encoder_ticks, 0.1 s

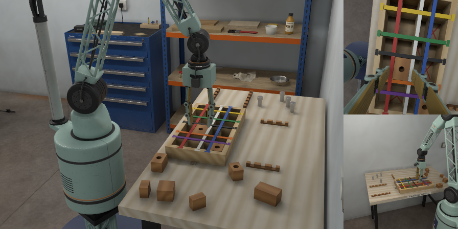R joints 53 15 136 0 29 -78, 318 -383 939, 0 -1 -100, 43 -90 1, 69. Torso joints 21. Base. Camera -788 -1360 1682, 62 65 -44, 71 -71 -4
2652,2216,3596,2047,2376,1156,69,21,0,0,2048

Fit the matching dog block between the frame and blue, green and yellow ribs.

2706,2192,3615,2049,2384,1101,69,21,0,0,2048
